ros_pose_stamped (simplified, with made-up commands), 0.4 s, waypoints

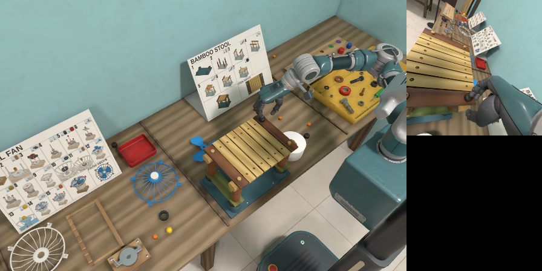R 466 -9 245, 0 1 -100, 49 87 1, 28, tips 15 25 125, 24 68 126, 7 68 126, -10 41 66, -21 39 60. Base. Camera -31 688 1181, 48 -38 -80, -62 -79 0
pose: {position: {x: 0.4659, y: -0.0089, z: 0.2448}, orientation: {x: 0.255, y: 0.967, z: 0.005, w: 0.001}}
gripper: {position: 0.0279}
thumb: {thumb_x: 0.0148, thumb_y: 0.0253, thumb_z: 0.1245}
index: {index_x: 0.0237, index_y: 0.0682, index_z: 0.1257}
middle: {middle_x: 0.0068, middle_y: 0.0683, middle_z: 0.1257}
ring: {ring_x: -0.0096, ring_y: 0.0406, ring_z: 0.0656}
little: {little_x: -0.0211, little_y: 0.0387, little_z: 0.0600}
base: {forward: 0.0000, left: 0.0000, turn_left: 0.000}

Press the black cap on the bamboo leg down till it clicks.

pose: {position: {x: 0.4667, y: -0.0160, z: 0.2648}, orientation: {x: 0.253, y: 0.967, z: 0.000, w: -0.001}}
gripper: {position: 0.0343}
thumb: {thumb_x: 0.0148, thumb_y: 0.0233, thumb_z: 0.1245}
index: {index_x: 0.0237, index_y: 0.0724, index_z: 0.1249}
middle: {middle_x: 0.0058, middle_y: 0.0713, middle_z: 0.1257}
ring: {ring_x: -0.0097, ring_y: 0.0406, ring_z: 0.0650}
little: {little_x: -0.0208, little_y: 0.0386, little_z: 0.0600}
base: {forward: 0.0000, left: -0.0003, turn_left: 0.000}
